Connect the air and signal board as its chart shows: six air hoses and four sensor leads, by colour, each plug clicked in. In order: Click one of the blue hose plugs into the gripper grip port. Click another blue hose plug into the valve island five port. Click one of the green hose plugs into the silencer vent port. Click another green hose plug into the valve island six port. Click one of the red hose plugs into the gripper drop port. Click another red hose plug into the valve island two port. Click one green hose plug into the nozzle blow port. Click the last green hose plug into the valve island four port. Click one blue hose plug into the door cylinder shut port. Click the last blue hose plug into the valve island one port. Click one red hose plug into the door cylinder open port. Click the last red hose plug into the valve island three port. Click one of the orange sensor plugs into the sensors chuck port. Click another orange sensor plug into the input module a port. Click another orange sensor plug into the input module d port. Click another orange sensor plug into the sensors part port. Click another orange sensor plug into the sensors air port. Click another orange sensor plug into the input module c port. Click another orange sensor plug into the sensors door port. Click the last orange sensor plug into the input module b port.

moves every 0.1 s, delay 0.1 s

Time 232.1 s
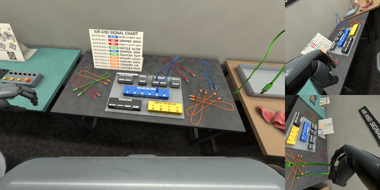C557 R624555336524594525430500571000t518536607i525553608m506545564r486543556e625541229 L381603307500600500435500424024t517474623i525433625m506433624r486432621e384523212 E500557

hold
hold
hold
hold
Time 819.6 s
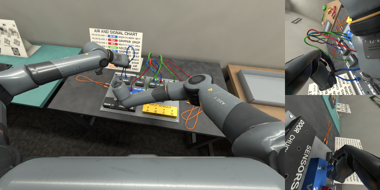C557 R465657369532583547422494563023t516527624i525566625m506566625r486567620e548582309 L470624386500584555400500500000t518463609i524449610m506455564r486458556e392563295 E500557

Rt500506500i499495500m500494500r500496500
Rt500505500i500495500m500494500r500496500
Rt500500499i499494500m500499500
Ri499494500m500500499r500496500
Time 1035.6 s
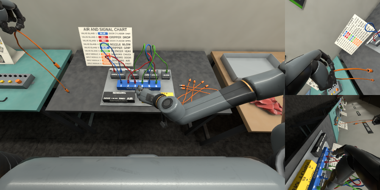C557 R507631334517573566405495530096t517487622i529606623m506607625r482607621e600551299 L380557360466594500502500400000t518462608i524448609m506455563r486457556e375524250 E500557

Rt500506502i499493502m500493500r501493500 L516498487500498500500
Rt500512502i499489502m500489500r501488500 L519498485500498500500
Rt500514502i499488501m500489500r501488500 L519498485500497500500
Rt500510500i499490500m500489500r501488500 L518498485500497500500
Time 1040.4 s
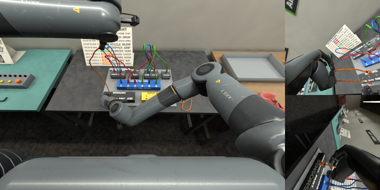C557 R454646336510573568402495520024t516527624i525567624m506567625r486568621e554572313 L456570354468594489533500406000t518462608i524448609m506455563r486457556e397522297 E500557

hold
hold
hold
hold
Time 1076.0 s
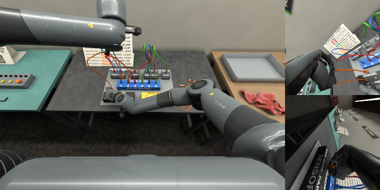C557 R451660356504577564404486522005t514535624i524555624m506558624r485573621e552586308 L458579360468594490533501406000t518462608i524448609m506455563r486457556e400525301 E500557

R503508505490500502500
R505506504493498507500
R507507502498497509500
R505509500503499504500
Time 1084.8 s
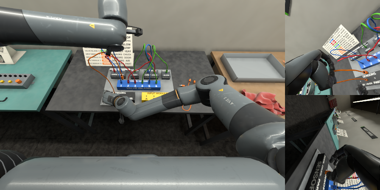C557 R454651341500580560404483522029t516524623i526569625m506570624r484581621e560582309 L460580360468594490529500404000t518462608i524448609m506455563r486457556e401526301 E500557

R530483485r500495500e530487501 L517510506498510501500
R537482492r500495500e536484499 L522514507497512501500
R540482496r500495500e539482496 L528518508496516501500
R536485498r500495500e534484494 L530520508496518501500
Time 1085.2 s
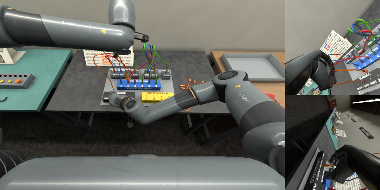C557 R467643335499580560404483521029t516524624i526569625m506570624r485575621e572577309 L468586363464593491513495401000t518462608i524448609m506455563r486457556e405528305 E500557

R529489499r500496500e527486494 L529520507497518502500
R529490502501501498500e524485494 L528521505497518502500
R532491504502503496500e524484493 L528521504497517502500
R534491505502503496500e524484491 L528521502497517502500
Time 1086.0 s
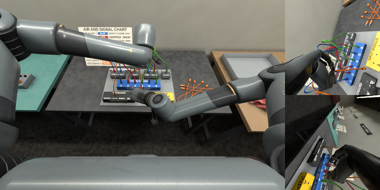C557 R497633337509577563404490526029t516524624i526569625m506570624r485570621e596562301 L492604367455589503462484409000t518462608i524448609m506455563r486457556e419536314 E500557

R533492505502503496500 L514512499499510501500
R528493504501503496500 L510508499499507501500
R521495503501502497500 L508506499499505500500
R511497502 L504503500500503500500
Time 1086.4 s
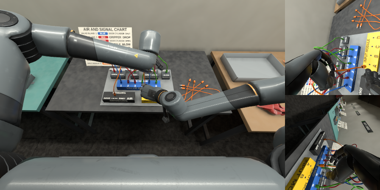C557 R510630339516574565405494530029t516524624i526569625m506570624r485570621e605555294 L497608367453588508451482415000t518462608i524448609m506455563r486457556e424538316 E500557

hold
hold
hold
hold
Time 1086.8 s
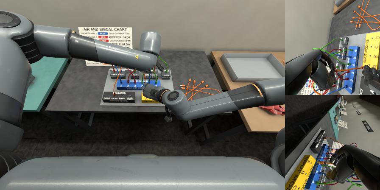C557 R512629339517574565405495530029t516524624i526569625m506570624r485570621e607554292 L498609367454588509450482416000t518462608i524448609m506455563r486457556e424539316 E500557

hold
hold
L500499499
hold
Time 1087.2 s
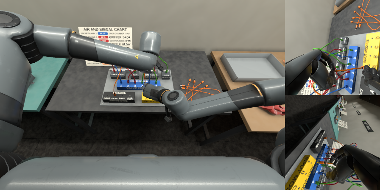C557 R512629339517574565405495530029t516524624i526569625m506570624r485570621e607554292 L498609367454588509450482416000t518462608i524448609m506455563r486457556e424539316 E500557

hold
hold
hold
R487509500501500500500t500501500i500499500m500499500r500499500
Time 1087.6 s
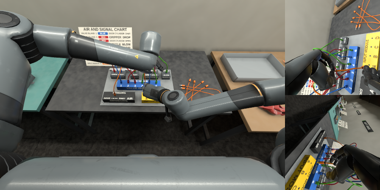C557 R512629339517574565405495530029t516524624i526569625m506570624r485570621e607554293 L498609367454588509450482416000t518462608i524448609m506455563r486457556e424538316 E500557

R474518501502500500500e476522520
R473520504503500500500e473522520
R479518508
R487516512501500500500
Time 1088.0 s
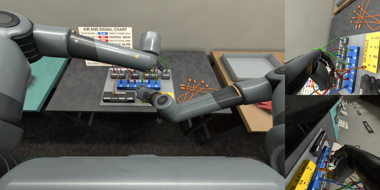C557 R503636341517572568405494530028t517525624i525569625m506569624r485569621e599561299 L498608367454588509450482416000t518462608i524448609m506455563r486457556e424538316 E500557

R494513516 L501500499
R499511519
R501510520
R500509517 L500500500
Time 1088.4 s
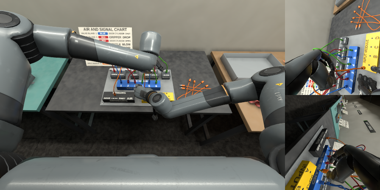C557 R500642348517571568405494530028t517525624i525568625m506569624r485569621e594566302 L498609367454588509450482416000t518462608i524448609m506455563r486457556e424539316 E500557

R500507511
R500503506
hold
hold
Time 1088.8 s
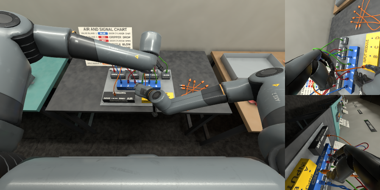C557 R500645353517571568405494530028t517525624i525568625m506569624r485569621e593567302 L498609367454588509450482416000t518462608i524448609m506455563r486457556e424539316 E500557

hold
hold
hold
hold
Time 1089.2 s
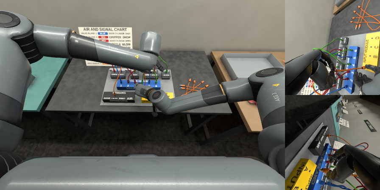C557 R500645353517571568405494530028t517525624i525568625m506569624r485569621e593567302 L498609367454588509450482416000t518462608i524448609m506455563r486457556e424538316 E500557

hold
hold
hold
hold
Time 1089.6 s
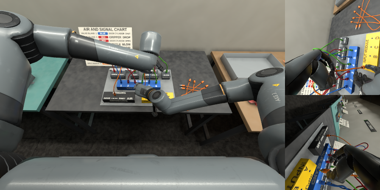C557 R500645353517571568405494530028t517525624i525568625m506569624r485569621e593567302 L498609367454588509450482416000t518462608i524448609m506455563r486457556e424539316 E500557

hold
hold
hold
hold
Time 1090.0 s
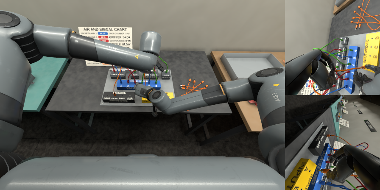C557 R501645353517571568405494530028t517525624i525568625m506569624r485569621e593567302 L498609367454588509450482416000t518462608i524448609m506455563r486457556e424539316 E500557

hold
hold
hold
hold
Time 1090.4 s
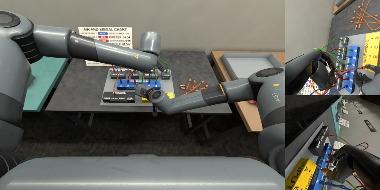C557 R501645353517571568405494530028t517525624i525568625m506569624r485569621e593567302 L498609367454588509450482416000t518462608i524448609m506455563r486457556e424539316 E500557

hold
hold
hold
hold
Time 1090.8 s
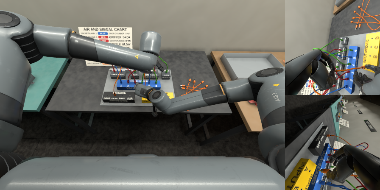C557 R501645353517571568405494530028t517525624i525568625m506569624r485569621e593567302 L498609367454588509450482416000t518462608i524448609m506455563r486457556e424539316 E500557

hold
hold
hold
hold
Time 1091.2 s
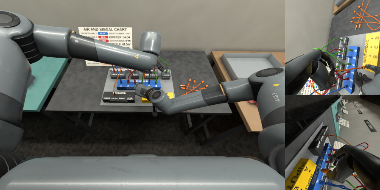C557 R501645353517571568405494530028t517525624i525568625m506569624r485569621e593567302 L498609367454588509450482416000t518462608i524448609m506455563r486457556e424539316 E500557

hold
R501501500t500501500r500499500
R502504503t500503499i500499500r500498500
R503507507501500499500t501510498i500495499m500498500
R503508509t500502500i500499500m500500501e496502502
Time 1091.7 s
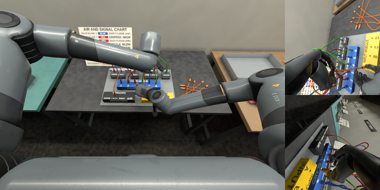C557 R501645353517571568405494530027t517526624i525568625m506569624r485569621e593568302 L498609367454588509450482416000t518462608i524448609m506455563r486457556e424539316 E500557

R503509509501500499500t501508499i500496499m500498500e496502502
R503507507t500496501i500501500
R502505505
R501502503i500502501
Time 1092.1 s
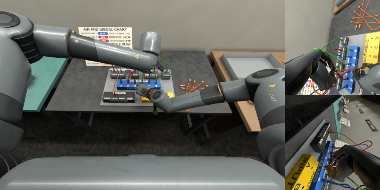C557 R503649357518570569405495530018t517532623i525565624m506568624r486567621e592569302 L498609367454588509450482416000t518462608i524448609m506455563r486457556e424538316 E500557

hold
hold
hold
hold
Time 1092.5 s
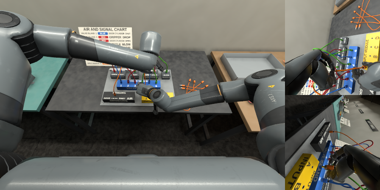C557 R503650358518570569405495530023t517527624i525567625m506567624r486567621e592569302 L498609367454588509450482416000t518462608i524448609m506455563r486457556e424538316 E500557

hold
hold
hold
hold
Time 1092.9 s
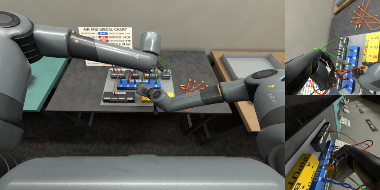C557 R503650358518570569405495530023t517527624i525567625m506567624r486567621e592569302 L498609367454588509450482416000t518462608i524448609m506455563r486457556e424539316 E500557

hold
hold
hold
hold
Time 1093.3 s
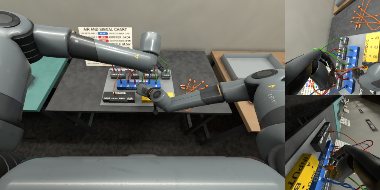C557 R503650358518570569405495530023t517527624i525567625m506567624r486567621e592569302 L498609367454588509450482416000t518462608i524448609m506455563r486457556e424539316 E500557

hold
hold
hold
hold
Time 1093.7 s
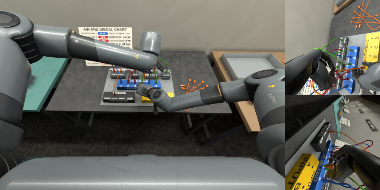C557 R503650358518570569405495530023t517527624i525567625m506567624r486567621e592569302 L498609367454588509450482416000t518462608i524448609m506455563r486457556e424539316 E500557

hold
hold
hold
hold
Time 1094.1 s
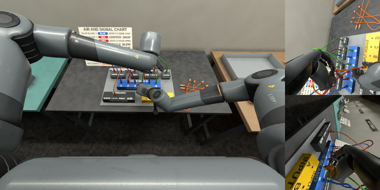C557 R503650358518570569405495530023t517527624i525567625m506567624r486567621e592569302 L498609367454588509450482416000t518462608i524448609m506455563r486457556e424539316 E500557

hold
hold
hold
hold
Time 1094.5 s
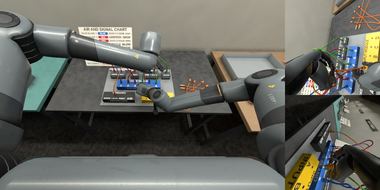C557 R503650358518570569405495530023t517527624i525567625m506567624r486567621e592569302 L498609367454588509450482416000t518462608i524448609m506455563r486457556e424539316 E500557

hold
hold
hold
hold
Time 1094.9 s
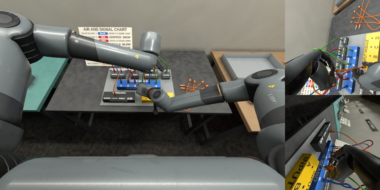C557 R503650358518570569405495530023t517527624i525567625m506567624r486567621e592569302 L498609367454588509450482416000t518462608i524448609m506455563r486457556e424539316 E500557

hold
hold
hold
hold
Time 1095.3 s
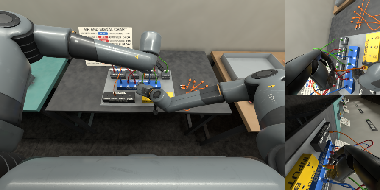C557 R503650358518570569405495530023t517527624i525567625m506567624r486567621e592569302 L498609367454588509450482416000t518462608i524448609m506455563r486457556e424539316 E500557

hold
hold
hold
Rt500502500i500497500m500499500r500498500
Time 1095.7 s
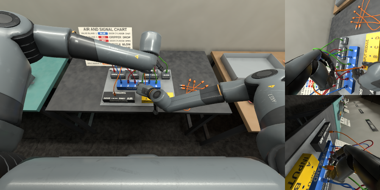C557 R503650358518570569405495530023t517527624i525567625m506567624r486567621e592569302 L498609367454588509450482416000t518462608i524448609m506455563r486457556e424539316 E500557

Rt500505500i499494500m500496500r500495500
Rm500496500
Rt500505500i499494500m500495500r500495500
Rt500504500i499494500m500495500r500495500
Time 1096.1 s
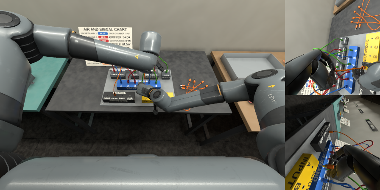C557 R503650358518570569405495530016t517531624i525562625m506564624r486564621e592569302 L498609367454588509450482416000t518462608i524448609m506455563r486457556e424539316 E500557

Rt500504500i499494500m500495500r500495500
Rt500499500i500498499m500495500r500495500
Rm500495500r500495500
Rm500495500r500495500
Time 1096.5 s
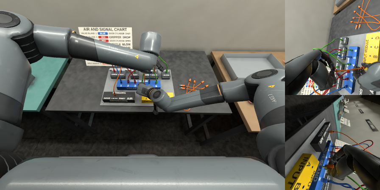C557 R503650358518570569405495530009t517532624i524558626m506558624r486558621e592569302 L498609367454588509450482416000t518462608i524448609m506455563r486457556e424539316 E500557

Rm500495500r500495500
Rt500506499i500498500m500500499
Rt502520494i499490497m500497498
Rt503526491i499486495m500496497
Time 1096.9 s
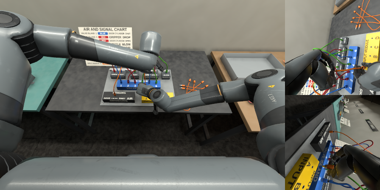C557 R503650358518570569405495530008t517532624i525558625m506553624r487552621e592569302 L498609367454588509450482416000t518462608i524448609m506455563r486457556e424539316 E500557

Rt503520492m500496498
Rt504521491i499482492m500496498
Rt505520491i498481491
Rt505521491i498479491m500496498r500499500
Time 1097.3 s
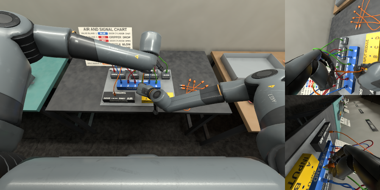C557 R503650358518570569405495530000t515539622i525559625m506551623r487552621e592569302 L498609367454588509450482416000t518462608i524448609m506455563r486457556e424539316 E500557

Rt506521492
hold
hold
hold
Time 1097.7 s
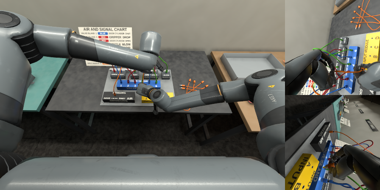C557 R503650358518570569405495530000t515539622i525559625m506551622r487551621e592569302 L498609367454588509450482416000t518462608i524448609m506455563r486457556e424539316 E500557

hold
hold
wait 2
Rt507521491i498478491m500497499
hold
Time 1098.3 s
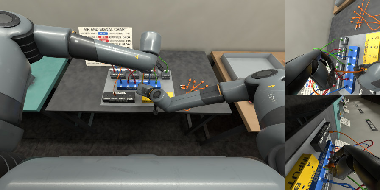C557 R503650358518570569405495530000t515539622i525559625m506551622r487551621e592569302 L498609367454588509450482416000t518462608i524448609m506455563r486457556e424539316 E500557

hold
hold
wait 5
Rt507521491i498478490
hold
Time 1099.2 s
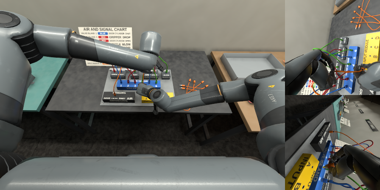C557 R503650358518570569405495530000t515539622i525559625m506550623r487551621e592569302 L498609367454588509450482416000t518462608i524448609m506455563r486457556e424539316 E500557

hold
hold
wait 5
Rt507520491i498477489m500498499
hold
